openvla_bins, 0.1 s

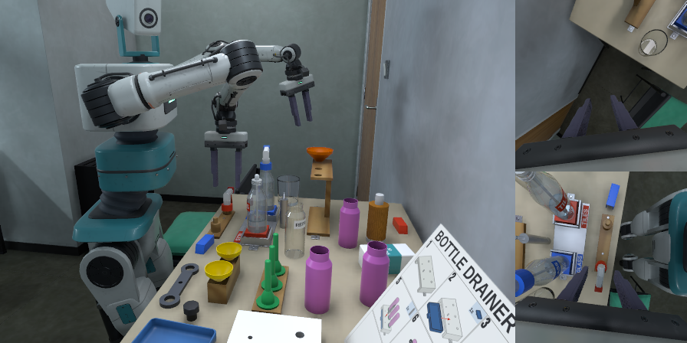R -100 38 1175, -1 98 21, -98 -5 17, 62. L 180 -200 1424, 23 89 40, -84 39 -38, 46. Base. Camera 483, -1 -96 -28

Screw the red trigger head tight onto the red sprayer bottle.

127 133 130 128 128 128 123 128 128 128 128 128 128 92 128 128 128
